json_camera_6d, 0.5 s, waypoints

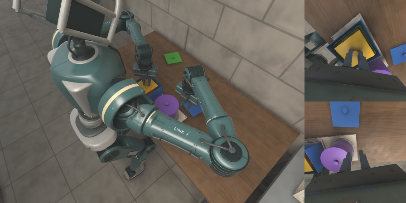R 157 18 769, 2 56 83, 72 56 -40, 24. L -30 -100 889, 2 55 83, 98 13 -11, 17. Base. Camera 811, -2 -56 -83
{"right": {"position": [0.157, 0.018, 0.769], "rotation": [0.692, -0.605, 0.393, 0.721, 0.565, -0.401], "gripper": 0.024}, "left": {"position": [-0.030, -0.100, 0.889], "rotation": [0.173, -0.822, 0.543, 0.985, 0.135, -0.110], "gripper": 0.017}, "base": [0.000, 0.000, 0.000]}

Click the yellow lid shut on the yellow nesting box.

{"right": {"position": [0.157, 0.018, 0.769], "rotation": [0.692, -0.606, 0.392, 0.721, 0.565, -0.401], "gripper": 0.024}, "left": {"position": [-0.031, -0.094, 0.899], "rotation": [0.173, -0.822, 0.543, 0.985, 0.135, -0.110], "gripper": 0.011}, "base": [0.000, 0.000, 0.000]}
